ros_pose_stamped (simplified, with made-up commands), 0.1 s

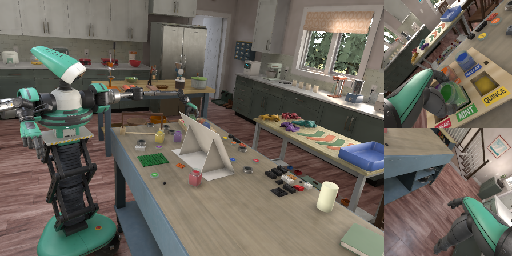R 439 -271 191, 0 0 -100, 100 -1 0, 96, tips 15 -12 123, 23 106 124, 6 106 125, -10 40 66, -21 39 60. L 203 888 98, -2 1 -100, -41 -91 0, 50, tips 15 -14 125, 24 -79 126, 6 -79 126, -10 -43 56, -22 -42 51. Base. Camera 1725 -525 770, -69 64 -34, 66 75 8
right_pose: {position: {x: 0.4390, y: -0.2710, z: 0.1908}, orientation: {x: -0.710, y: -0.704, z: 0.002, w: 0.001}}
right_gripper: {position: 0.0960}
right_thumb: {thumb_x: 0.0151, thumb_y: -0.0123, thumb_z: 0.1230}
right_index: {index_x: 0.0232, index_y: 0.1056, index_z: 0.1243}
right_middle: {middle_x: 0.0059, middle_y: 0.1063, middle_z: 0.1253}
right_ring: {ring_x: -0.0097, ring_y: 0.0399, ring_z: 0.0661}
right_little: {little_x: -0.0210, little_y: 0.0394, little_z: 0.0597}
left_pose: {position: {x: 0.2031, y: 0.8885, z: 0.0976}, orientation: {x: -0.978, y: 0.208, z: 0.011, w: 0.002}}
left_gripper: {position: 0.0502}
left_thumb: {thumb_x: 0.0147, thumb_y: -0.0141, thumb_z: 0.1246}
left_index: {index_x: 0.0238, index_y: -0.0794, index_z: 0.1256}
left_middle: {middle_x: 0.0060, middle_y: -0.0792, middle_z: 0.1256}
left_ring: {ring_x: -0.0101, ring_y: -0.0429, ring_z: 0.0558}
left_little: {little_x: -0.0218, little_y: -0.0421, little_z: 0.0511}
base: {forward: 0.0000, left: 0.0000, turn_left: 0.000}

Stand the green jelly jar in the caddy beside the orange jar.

right_pose: {position: {x: 0.4390, y: -0.2714, z: 0.1907}, orientation: {x: -0.710, y: -0.704, z: 0.002, w: 0.002}}
right_thumb: {thumb_x: 0.0149, thumb_y: -0.0120, thumb_z: 0.1231}
right_index: {index_x: 0.0233, index_y: 0.1056, index_z: 0.1243}
right_ring: {ring_x: -0.0103, ring_y: 0.0398, ring_z: 0.0665}
right_little: {little_x: -0.0207, little_y: 0.0394, little_z: 0.0597}
left_pose: {position: {x: 0.2026, y: 0.8877, z: 0.0930}, orientation: {x: -0.978, y: 0.208, z: 0.011, w: 0.002}}
left_gripper: {position: 0.0351}
left_thumb: {thumb_x: 0.0167, thumb_y: -0.0430, thumb_z: 0.1186}
left_index: {index_x: 0.0227, index_y: -0.0654, index_z: 0.1236}
left_middle: {middle_x: 0.0055, middle_y: -0.0643, middle_z: 0.1217}
left_ring: {ring_x: -0.0103, ring_y: -0.0431, ring_z: 0.0555}
left_little: {little_x: -0.0215, little_y: -0.0421, little_z: 0.0511}
base: {forward: -0.0001, left: 0.0000, turn_left: 0.000}
